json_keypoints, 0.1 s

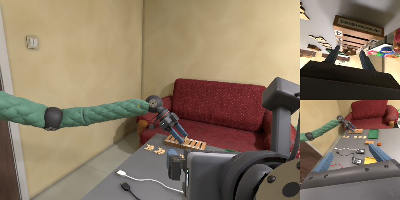R 857 -184 257, 25 90 -35, 96 -27 -2, 110. L 1051 323 38, 57 -47 -67, 64 77 1, 62. Camera 699 -405 412, 24 94 -24, 97 -24 3
{"right": {"points": [826.9, -292.0, 299.7, 794.1, -166.1, 258.5, 919.2, -201.4, 256.0]}, "left": {"points": [982.0, 379.1, 118.2, 1077.0, 354.2, 38.1, 1025.0, 291.1, 37.7]}}

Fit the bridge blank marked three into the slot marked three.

{"right": {"points": [826.7, -292.0, 299.9, 793.9, -166.1, 258.7, 919.0, -201.5, 256.3]}, "left": {"points": [979.1, 381.4, 132.5, 1074.1, 356.6, 52.3, 1022.1, 293.5, 51.8]}}
